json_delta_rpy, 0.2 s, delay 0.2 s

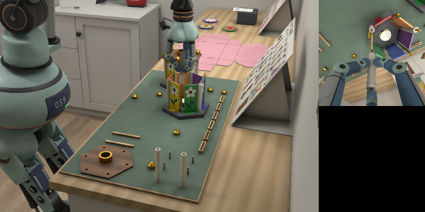R 485 60 187, 2 -1 -100, 87 49 1, 8, tips 0 -12 146, 10 6 147, -11 6 147. Base. Camera 767 -1017 634, -28 84 -46, 95 32 0

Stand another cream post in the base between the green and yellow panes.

{"arm": {"position": {"x": -0.2, "y": 0.0, "z": -32.2}, "grip": 0.00}}
